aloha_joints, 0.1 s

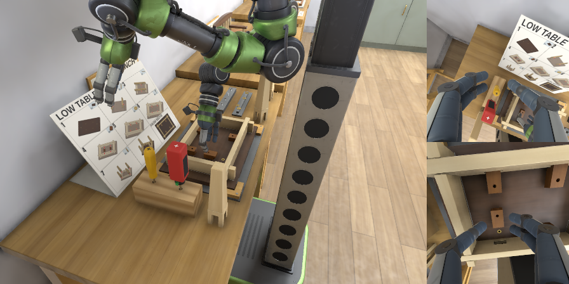R joints -65 -12 89 22 -44 144, 198 100 843, -1 -4 -100, 0 -100 4, 38, tips 0 -28 145, 12 27 147, -12 27 146. L joints 41 -19 139 47 -111 81, 350 333 1120, 34 13 -93, 31 -95 -2, 33, tips 0 26 145, 12 -25 146, -12 -25 146. Torso joints 816. Base. Camera -54 781 1413, 26 -75 -61, -94 -33 0
[0.712, -0.335, 2.432, 0.820, -1.931, 1.409, 0.26, 0.000, 0.026, 0.145, 0.012, -0.025, 0.146, -0.012, -0.025, 0.146, -1.138, -0.208, 1.553, 0.385, -0.772, 2.513, 0.30, 0.000, -0.028, 0.145, 0.012, 0.027, 0.147, -0.012, 0.027, 0.146, 0.816, 0.000, 0.000, 0.000]

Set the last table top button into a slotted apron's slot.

[0.712, -0.334, 2.432, 0.820, -1.931, 1.409, 0.26, 0.000, 0.025, 0.145, 0.012, -0.024, 0.146, -0.012, -0.024, 0.146, -1.137, -0.200, 1.523, 0.395, -0.753, 2.498, 0.31, 0.000, -0.028, 0.145, 0.012, 0.028, 0.146, -0.012, 0.028, 0.146, 0.816, 0.000, 0.000, 0.000]
